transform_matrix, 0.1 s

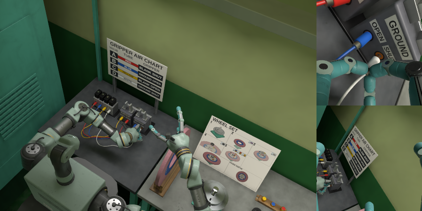R 432 -229 591, 66 75 -7, 75 -65 13, 142, tips 0 -82 147, 71 41 147, -71 41 147. L 636 44 52, 79 4 -61, 61 2 79, 7, tips 0 10 130, 11 -4 133, -11 -6 133. Base. Camera -306 -510 1637, 58 27 -77, 52 -85 9
right matrix: -0.053 0.753 0.656 0.432 0.139 -0.645 0.751 -0.229 0.989 0.131 -0.070 0.591; gripper: 0.142; thumb: 0.000 -0.082 0.147; index: 0.071 0.041 0.147; middle: -0.071 0.041 0.147
left matrix: -0.043 0.607 0.794 0.636 0.999 0.022 0.036 0.044 0.004 0.794 -0.607 0.052; gripper: 0.007; thumb: 0.000 0.010 0.130; index: 0.011 -0.004 0.133; middle: -0.011 -0.006 0.133
base: 0.000 0.000 0.000

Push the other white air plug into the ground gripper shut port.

right matrix: -0.052 0.753 0.656 0.433 0.140 -0.645 0.751 -0.229 0.989 0.131 -0.072 0.591
left matrix: -0.043 0.605 0.795 0.639 0.999 0.023 0.037 0.044 0.005 0.796 -0.605 0.053; gripper: 0.000; thumb: 0.000 0.007 0.129; index: 0.001 0.000 0.127; middle: -0.002 -0.001 0.127
